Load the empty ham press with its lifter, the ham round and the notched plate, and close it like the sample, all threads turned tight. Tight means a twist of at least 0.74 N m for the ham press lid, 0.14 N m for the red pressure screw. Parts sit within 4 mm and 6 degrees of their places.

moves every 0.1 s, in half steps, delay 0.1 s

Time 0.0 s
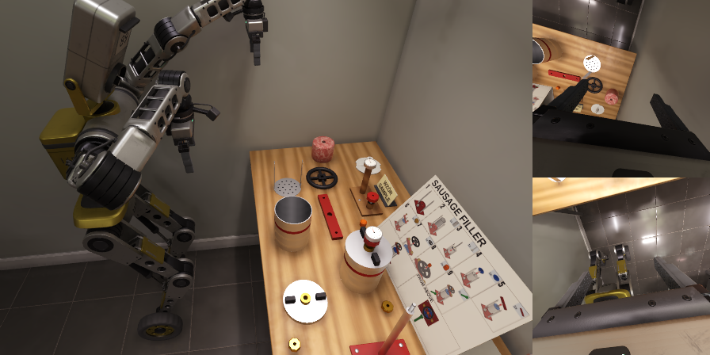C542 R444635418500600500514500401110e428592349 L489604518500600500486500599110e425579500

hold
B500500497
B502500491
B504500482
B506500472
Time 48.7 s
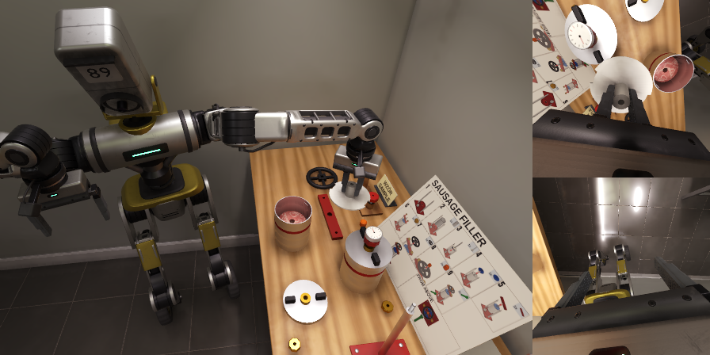C542 R392635359500600500407500464110e320592358 L555654401500600500409500542024e484593391

L471530536500440500500
L466536542500428500500e483518484
L464540546500422500500e486516488
L464540548500422500500e488520487
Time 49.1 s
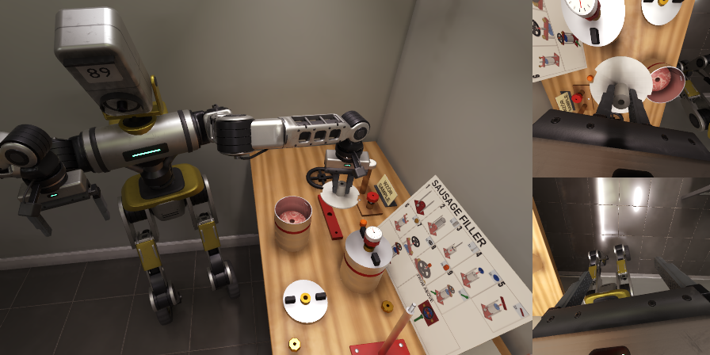C542 R392635359500600500407500464110e320592358 L549661409500600500400500498024e480597388

L464540548502422501500e491524486
L464538546502426501500
L467534540500432500500
L475524531500450500500
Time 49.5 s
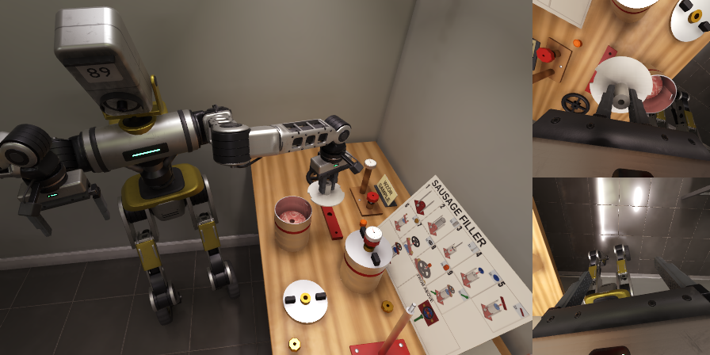C542 R392635359500600500407500464110e320592358 L542669418500600500413500450024e479601385

L486516520500468500500
L494508509
L499502504500496500500
hold
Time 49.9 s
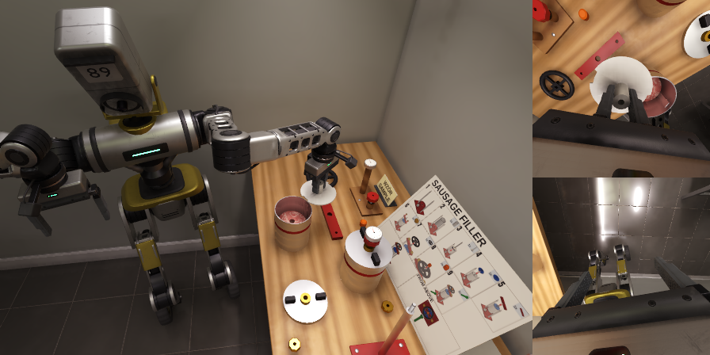C542 R392635359500600500407500464110e320592358 L538672423500600500430500429024e479604384

hold
hold
Le501478509
Le502452522
Le503436531
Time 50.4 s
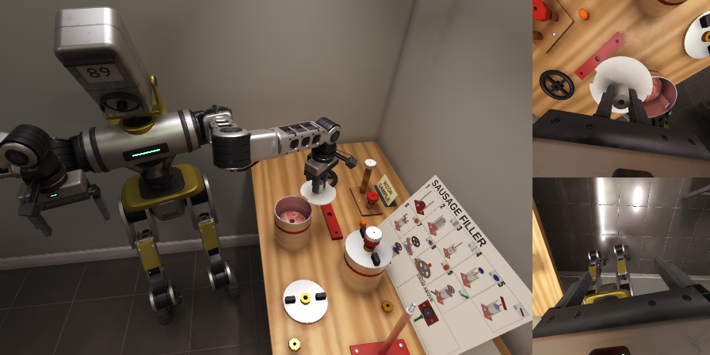C542 R392635359500600500407500464110e320592358 L538672423500600500430500429024e479599386

Le504432538
Le507436542
Le508440544
Le509442549
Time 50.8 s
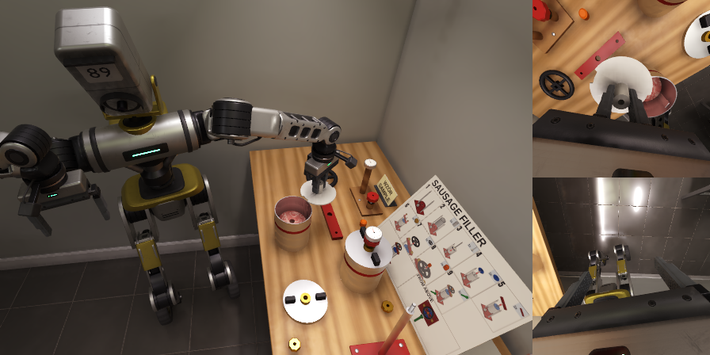C542 R392635359500600500407500464110e320592358 L538672423500600500430500429024e480588392

Le512446552
L498500499e512454550
L490500494e500470532
L477502488e484486509
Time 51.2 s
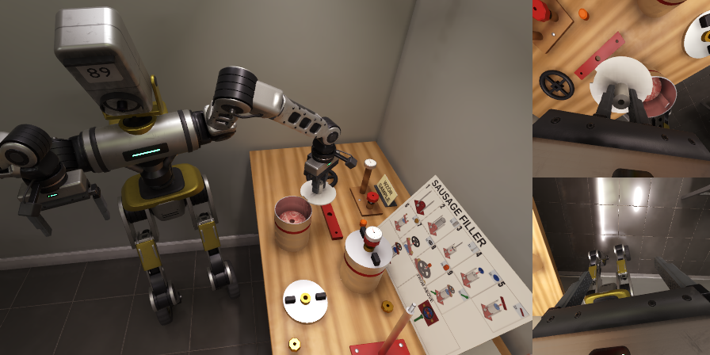C542 R392635359500600500407500464110e320592358 L538673422500600500430500429024e481576404

L455506478e462496491
L435508470499500502500e443498486
L425510466e435500485
L430512465e436502487
